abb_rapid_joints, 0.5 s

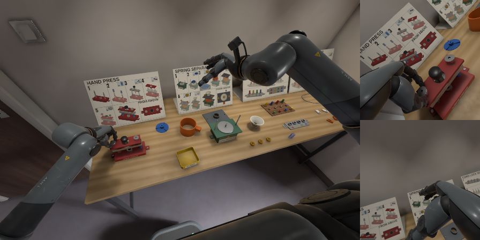R joints 10 78 13 123 -116 58 -94, 552 -224 417, 47 60 -64, 84 -53 12, 96, tips 17 -13 122, 29 106 123, 6 107 125, -18 107 121. L joints 11 45 -24 118 31 -69 26, 552 212 120, 0 -1 -100, -96 27 0, 9, tips 16 -29 123, 25 -65 125, 6 -44 71, -13 -40 63. Torso joints 701. Base. Head -14 47. Camera 128 -20 656, 66 -17 -73, -25 -97 0
T_ROB_R: MoveAbsJ [10.2,77.8,12.7,123.4,-115.8,57.7,-94.0], vmax, fine, tool0;
T_ROB_R: g_MoveTo 96.0;
T_ROB_R: Set_thumb [16.8,-12.7,121.9];
T_ROB_R: Set_index [29.1,105.9,123.5];
T_ROB_R: Set_middle [5.6,107.0,124.6];
T_ROB_R: Set_ring [-18.0,106.8,121.1];
T_ROB_L: MoveAbsJ [11.1,44.9,-24.5,118.5,31.4,-68.9,26.4], vmax, fine, tool0;
T_ROB_L: g_MoveTo 8.9;
T_ROB_L: Set_thumb [16.1,-29.0,123.1];
T_ROB_L: Set_index [25.1,-64.8,124.7];
T_ROB_L: Set_middle [5.6,-44.0,70.9];
T_ROB_L: Set_ring [-13.2,-40.3,62.8];
Set_torso [701.4];
Set_base [0.0,0.0,0.0];
Set_head [-14.2,46.9];

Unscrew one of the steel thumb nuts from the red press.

T_ROB_R: MoveAbsJ [10.4,77.8,12.7,123.7,-115.9,57.9,-93.7], vmax, fine, tool0;
T_ROB_L: MoveAbsJ [11.2,36.3,-27.7,117.9,9.6,-82.5,52.1], vmax, fine, tool0;
T_ROB_L: g_MoveTo 0.0;
T_ROB_L: Set_thumb [19.3,-44.0,118.6];
T_ROB_L: Set_index [24.1,-47.8,118.8];
T_ROB_L: Set_middle [5.6,-44.0,68.9];
T_ROB_L: Set_ring [-13.2,-41.2,60.9];
Set_head [-14.1,46.9];
